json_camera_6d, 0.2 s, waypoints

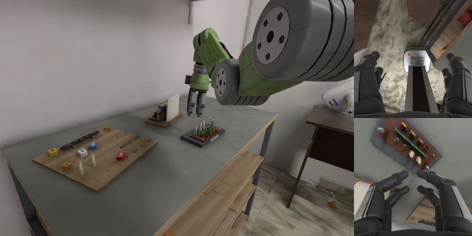R 66 -26 735, -14 92 37, 1 37 -93, 16, tips 18 -16 147, 18 16 147, -18 16 147, -18 -15 146. L -263 116 118, -5 93 37, 16 -36 92, 126, tips 18 74 147, 18 -74 147, -18 -74 147, -18 74 147. Base. Camera 357, 6 -93 -37
{"right": {"position": [0.066, -0.026, 0.735], "rotation": [0.990, 0.127, 0.062, 0.010, 0.373, -0.928], "gripper": 0.016, "thumb": [0.018, -0.016, 0.147], "index": [0.018, 0.016, 0.147], "middle": [-0.018, 0.016, 0.147], "ring": [-0.018, -0.015, 0.146]}, "left": {"position": [-0.263, 0.116, 0.118], "rotation": [-0.986, -0.109, 0.129, 0.160, -0.359, 0.920], "gripper": 0.126, "thumb": [0.018, 0.074, 0.147], "index": [0.018, -0.074, 0.147], "middle": [-0.018, -0.074, 0.147], "ring": [-0.018, 0.074, 0.147]}, "base": [0.000, 0.000, 0.000]}

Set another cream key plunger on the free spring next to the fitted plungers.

{"right": {"position": [0.003, -0.037, 0.714], "rotation": [0.990, 0.125, 0.072, 0.021, 0.367, -0.930], "gripper": 0.016, "thumb": [0.018, -0.016, 0.147], "index": [0.018, 0.017, 0.147], "middle": [-0.018, 0.016, 0.147], "ring": [-0.018, -0.016, 0.146]}, "left": {"position": [-0.264, 0.117, 0.118], "rotation": [-0.986, -0.110, 0.128, 0.160, -0.360, 0.919], "gripper": 0.126, "thumb": [0.018, 0.074, 0.147], "index": [0.018, -0.074, 0.147], "middle": [-0.018, -0.074, 0.147], "ring": [-0.018, 0.074, 0.147]}, "base": [0.000, 0.000, 0.000]}
